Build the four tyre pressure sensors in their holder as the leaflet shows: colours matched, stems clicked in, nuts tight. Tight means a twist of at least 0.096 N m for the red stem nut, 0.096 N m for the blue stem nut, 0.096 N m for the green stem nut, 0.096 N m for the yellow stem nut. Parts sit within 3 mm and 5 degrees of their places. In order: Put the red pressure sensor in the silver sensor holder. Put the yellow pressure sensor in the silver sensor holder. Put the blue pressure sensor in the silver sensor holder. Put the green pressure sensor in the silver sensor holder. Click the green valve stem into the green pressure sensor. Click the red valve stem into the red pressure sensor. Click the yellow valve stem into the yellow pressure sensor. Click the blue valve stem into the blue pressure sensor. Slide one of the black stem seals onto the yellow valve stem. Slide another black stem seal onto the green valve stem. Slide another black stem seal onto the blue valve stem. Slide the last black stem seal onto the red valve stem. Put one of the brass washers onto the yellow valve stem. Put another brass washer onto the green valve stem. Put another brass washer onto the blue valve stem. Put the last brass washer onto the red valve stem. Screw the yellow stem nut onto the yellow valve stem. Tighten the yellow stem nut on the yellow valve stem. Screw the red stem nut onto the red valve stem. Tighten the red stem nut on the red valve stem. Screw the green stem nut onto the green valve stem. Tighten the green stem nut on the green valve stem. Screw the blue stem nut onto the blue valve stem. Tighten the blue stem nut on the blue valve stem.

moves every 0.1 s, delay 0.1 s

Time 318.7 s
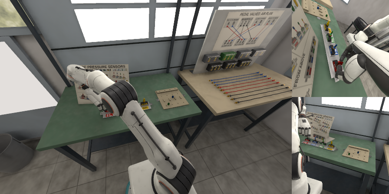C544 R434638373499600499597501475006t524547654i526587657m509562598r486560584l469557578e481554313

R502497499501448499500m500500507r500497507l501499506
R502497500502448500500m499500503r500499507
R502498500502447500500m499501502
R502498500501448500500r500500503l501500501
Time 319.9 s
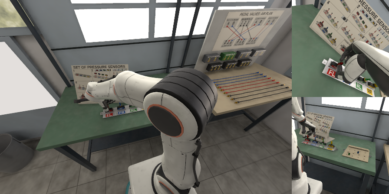C544 R435638374501600499470501596006t524547654i525587657m509562605r486557594l470556584e518528284

R501498501501482502500
R501498501500482502500
R501498501500482501500
R501499501500483501500
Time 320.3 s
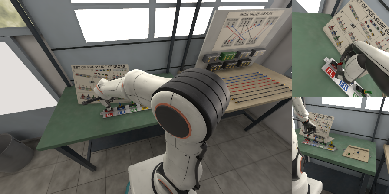C544 R434638374501600500445501584006t524547654i525587657m509562605r486557594l470556584e521528284

R501499500500484501500
R501498501500485501500
R501498501500484501500
R501499501500484501500
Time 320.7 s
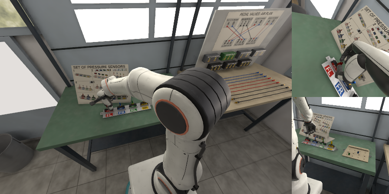C544 R434638375501600500426500568006t524547654i525587657m509562605r486557594l470556584e521528285

R500499500499484501500
R500499500499483501500
R500499500499481501500
R500498500499478501500
